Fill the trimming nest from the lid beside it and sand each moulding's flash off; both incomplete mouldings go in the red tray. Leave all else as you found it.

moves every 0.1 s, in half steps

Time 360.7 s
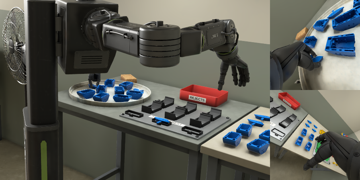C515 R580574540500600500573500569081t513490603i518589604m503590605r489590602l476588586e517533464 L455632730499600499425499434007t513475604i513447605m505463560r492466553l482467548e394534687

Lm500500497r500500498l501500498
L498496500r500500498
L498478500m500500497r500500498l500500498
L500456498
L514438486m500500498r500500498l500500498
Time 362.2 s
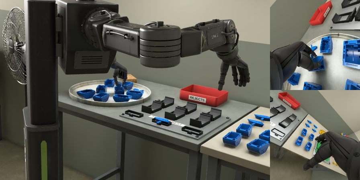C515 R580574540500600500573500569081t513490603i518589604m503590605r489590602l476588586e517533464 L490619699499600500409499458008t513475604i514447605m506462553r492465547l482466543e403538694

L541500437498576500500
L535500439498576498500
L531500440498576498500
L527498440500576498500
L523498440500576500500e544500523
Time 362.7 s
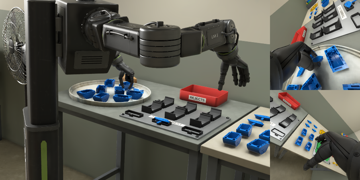C515 R580574540500600500573500569081t513490603i518589604m503590605r489590602l476588586e517533464 L498619686499600500401499515007t513475604i514447605m506462553r492465547l482466543e414533701

L521498440500576500500
L517498438498578498500
L515500438498578498500
L511500438498578500500
L509498436500578500500t502492498r500499499l500499500
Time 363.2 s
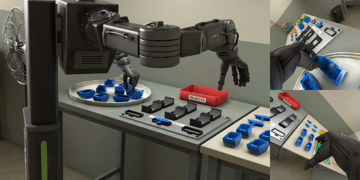C515 R580574540500600500573500569081t513490603i518589604m503590605r489590602l476588586e517533464 L502619672499600500426499568007t513475604i514447605m506462553r492465547l482466543e424536706

L507498436500576500500
L505498436500576498500
L503498436498576500500
L501498436498576500500
L503498434500576500500
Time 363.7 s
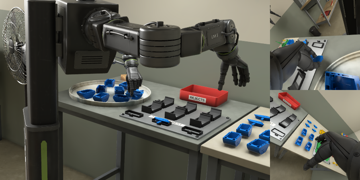C515 R580574540500600500573500569081t513490603i518589604m503590605r489590602l476588586e517533464 L503619659500600500471500596008t514475604i514447605m506462553r492464547l482465543e438542709

L501500434500576500500
L501500432500576500500
L501500430500576500500e602532491
L503502426500576500500e612528484
L503508426500574500500
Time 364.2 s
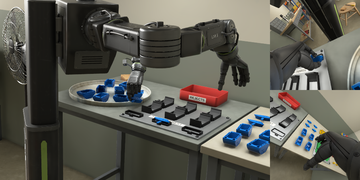C515 R580574540500600500573500569081t513490603i518589604m503590605r489590602l476588586e517533464 L504619642500600501535499594008t514475604i514447605m506462553r492464547l482465543e459550708

L501518430500568500500
L499530446500550500500
L497536464500530500500
L498528482
hold
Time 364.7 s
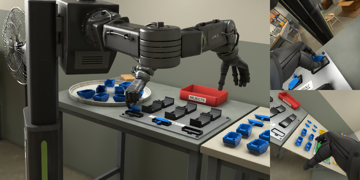C515 R580574539500600500573500569081t513490603i518589604m503590605r489590602l476588586e517533464 L504625633500600501561499580008t514475604i514447605m506462553r492464547l482465543e475556702

hold
L498500500500500500500
hold
hold
L500498504500502500500
L502498506500506500500
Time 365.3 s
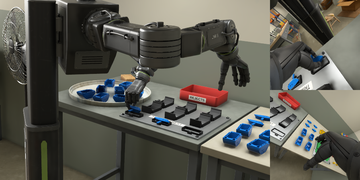C515 R580574539500600500573500569081t513490603i518589604m503590605r489590602l476588586e517533464 L504626633500600501561499579008t514475604i514447605m506462553r492464547l482465543e475557702

L502500504
L500504502
L498510500
L498516500
L498516500
